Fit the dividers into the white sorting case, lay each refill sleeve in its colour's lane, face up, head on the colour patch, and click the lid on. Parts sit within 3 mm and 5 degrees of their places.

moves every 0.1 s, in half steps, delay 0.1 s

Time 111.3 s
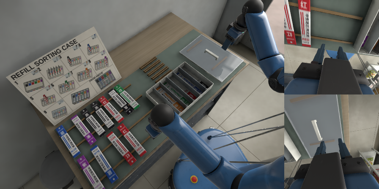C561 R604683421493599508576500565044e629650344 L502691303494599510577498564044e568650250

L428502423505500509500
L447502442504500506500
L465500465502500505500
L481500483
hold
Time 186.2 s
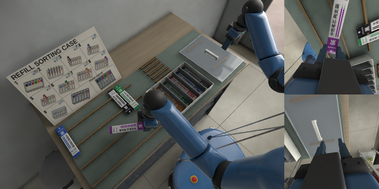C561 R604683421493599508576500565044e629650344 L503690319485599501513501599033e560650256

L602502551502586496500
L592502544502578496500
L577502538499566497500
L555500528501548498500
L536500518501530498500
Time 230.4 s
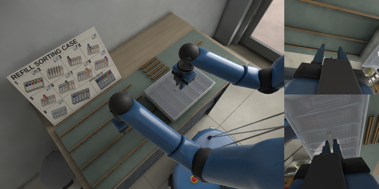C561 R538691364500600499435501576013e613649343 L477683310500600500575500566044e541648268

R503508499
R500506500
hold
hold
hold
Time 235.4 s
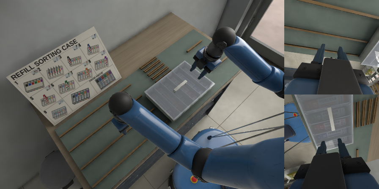C561 R554673371482598507437483576040e631650337 L477683310500600500575500566044e541648268

done
